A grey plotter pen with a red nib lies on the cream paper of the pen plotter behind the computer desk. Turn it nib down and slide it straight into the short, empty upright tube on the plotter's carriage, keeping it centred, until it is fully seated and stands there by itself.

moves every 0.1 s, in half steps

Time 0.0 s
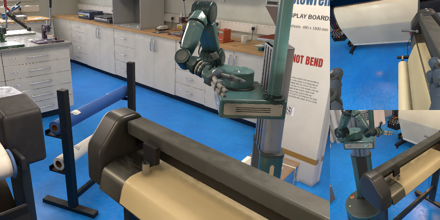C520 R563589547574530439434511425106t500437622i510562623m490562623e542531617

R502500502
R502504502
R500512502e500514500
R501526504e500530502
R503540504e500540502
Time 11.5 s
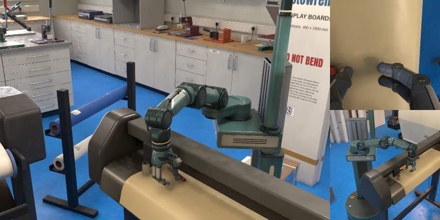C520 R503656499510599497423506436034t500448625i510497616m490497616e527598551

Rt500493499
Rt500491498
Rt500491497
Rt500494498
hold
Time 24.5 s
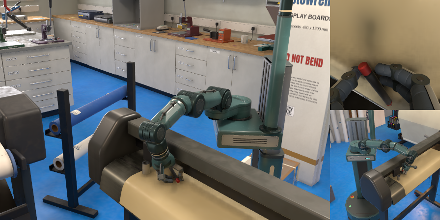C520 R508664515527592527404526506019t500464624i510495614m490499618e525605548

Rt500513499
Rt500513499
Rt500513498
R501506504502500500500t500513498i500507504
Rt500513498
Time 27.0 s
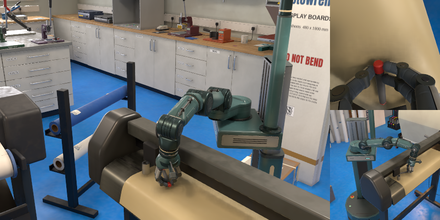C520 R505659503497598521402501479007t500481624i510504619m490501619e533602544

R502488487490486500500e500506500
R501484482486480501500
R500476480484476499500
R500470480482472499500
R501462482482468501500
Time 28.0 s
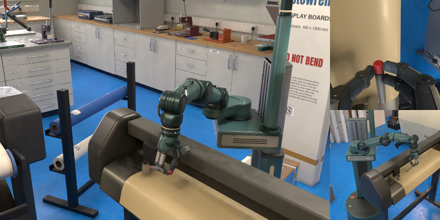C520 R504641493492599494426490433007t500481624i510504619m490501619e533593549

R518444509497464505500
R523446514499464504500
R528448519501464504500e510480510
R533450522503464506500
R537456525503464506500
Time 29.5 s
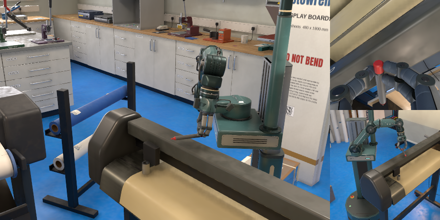C520 R533619513485598486518489402007t500481624i510504619m490501619e546571579

R532510527501470506500
R525512522501474506500
R520512519501478506500e509502517
R515510513501480504500
R510510510502484502500
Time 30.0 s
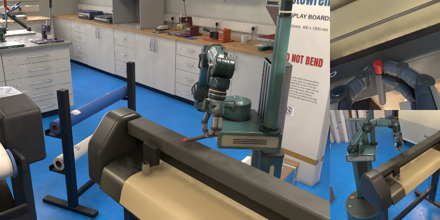C520 R540623518484597483544492411007t500481624i510504619m490501619e549570586

R507508507502488502500
R505506505500492502500
R503502504
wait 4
R500500502
hold
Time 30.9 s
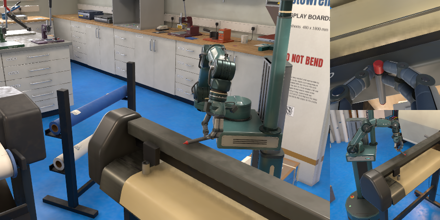C520 R541624519484597482549493413007t500481624i510504619m490501619e549570587

hold
hold
R496500501496498499500
R493504497489498496500
R494506499487500494500
R494506499489500496500
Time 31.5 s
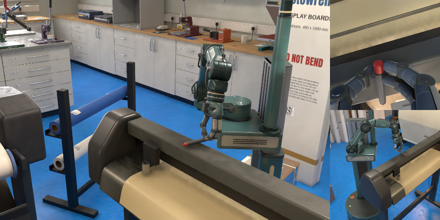C520 R539625518486596477550486414007t500481624i510504619m490501619e549569590

R496506501493500497500
R500506500
hold
hold
hold
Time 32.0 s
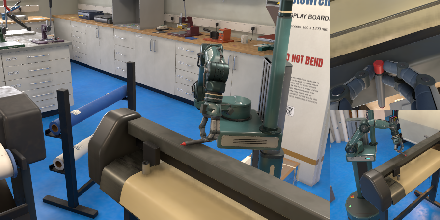C520 R539626518487596474549483415007t500481624i510504619m490501619e548569591

R500500502503500493500
R500498502506500489500
hold
R500500502
hold
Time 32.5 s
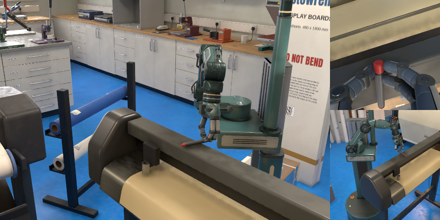C520 R539626518492597476549483414007t500481624i510504619m490501619e547570589

hold
Rt500491500i500505501m500506502
Rt500492500i500504500
Rt500492499i500504499
Rt500492499i500506501m500507502
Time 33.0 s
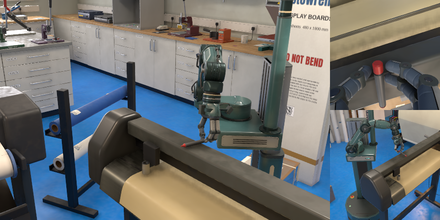C520 R539626518492597476549483414019t500474624i510508619m490506620e547570589

Rt500493499i500509503m500508502
Rt500496499m500508502
Ri500505502m500508502
Rt500500499i500503501
Ri500502502
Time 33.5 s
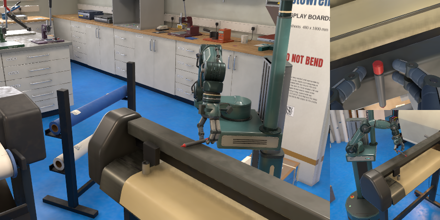C520 R539626518492597476549483414034t500468622i510516622m490516623e547570589

hold
Ri500501501
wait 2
R505498503496500509500
R507500505491500518500
R507500507487502527500
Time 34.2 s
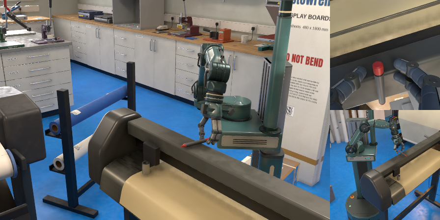C520 R539626518484595472550484415035t500468622i510518623m490517623e549569591

R507500507486504533500
R509500506484504536500
R509502504484504536500
R507502507484504534500
R505500507484502534500
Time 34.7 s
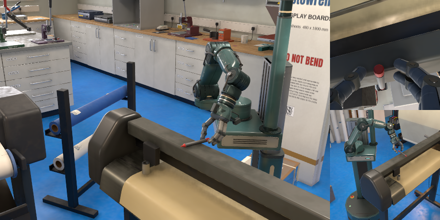C520 R540627519454580461551488415035t500468622i510518623m490518623e556568596

R505500507486502535500e524500499
R505502505486504535500e520498490
R505504503484504536500
R503504506484504534500e519504482
R503502507484504534500e517502474
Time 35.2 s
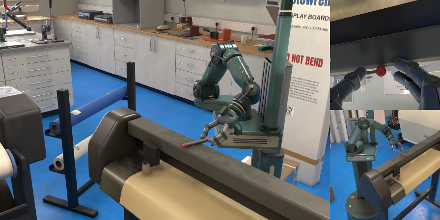C520 R541627520431555453552493415035t500468622i510518623m490518623e561569595

R501502506484502536500e520506468
R501502504482502536500
R501502506482504534500e525516459
R501504506484504534500
R501504504486504533500e528526452
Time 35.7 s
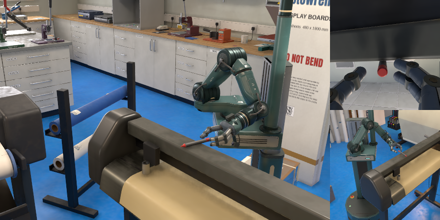C520 R541627520417523449551497414035t500468622i510518623m490518623e568572586

R499502506486504531500
R499502504487504527500
R497502507490502522500
R499502504493502518500
R499500504
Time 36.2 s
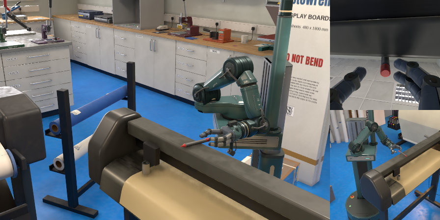C520 R540628521413500450550500413035t500468622i510518623m490518623e573579578

hold
hold
R500500502
Rt500504500i500499500m500499500
R498500502t500512500
R496502503t500512500
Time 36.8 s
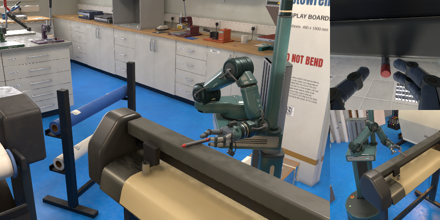C520 R540628521413500450550500413028t500475622i510517623m490517623e573580578

Rt500503500i500498500m500499500
Rt500502499i500495499m500496499
Rt500503500i500500499m500501500
Rt500505499i500497499m500497499
Rt500502500i500497500m500498500
